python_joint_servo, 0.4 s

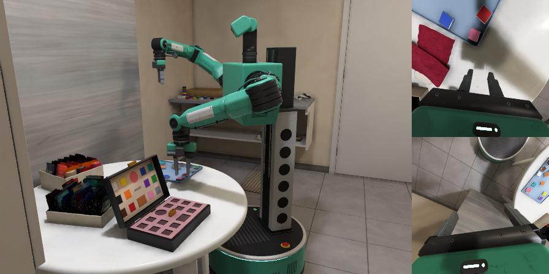R joints 140 63 -117 114 -63 98 -132, 467 -339 1106, 0 0 -100, 0 100 0, 110. L joints 99 67 -118 120 -99 72 -59, 471 352 794, 1 3 -100, -93 37 0, 35. Torso joints 550. Base. Camera 666 1563 1258, -23 -94 -25, -97 24 -1
right.servo_j([2.439, 1.095, -2.049, 1.990, -1.106, 1.707, -2.308])
right.gripper.move(0.110)
left.servo_j([1.724, 1.175, -2.062, 2.091, -1.726, 1.254, -1.021])
left.gripper.move(0.035)
torso.move(0.550)
base.move(0.000, 0.000, 0.000)

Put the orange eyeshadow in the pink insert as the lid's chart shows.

right.servo_j([2.441, 1.095, -2.049, 1.989, -1.105, 1.708, -2.308])
left.servo_j([1.684, 0.930, -2.032, 2.100, -1.717, 1.226, -0.641])
